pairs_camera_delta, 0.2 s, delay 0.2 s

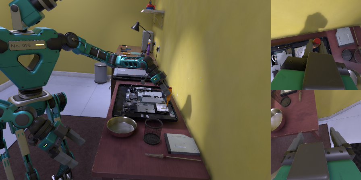R -207 221 637, 68 65 34, 2 44 -90, 94. L 189 11 1028, 60 80 5, -36 33 -88, 24. Camera 549, 8 -92 -38

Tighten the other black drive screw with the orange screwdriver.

R: position x=+1 y=+0 z=+0 rotation rx=+0.0 ry=+0.0 rz=+0.1 | L: position x=-1 y=+4 z=+5 rotation rx=-2.2 ry=+30.1 rz=+12.8 grip=-24
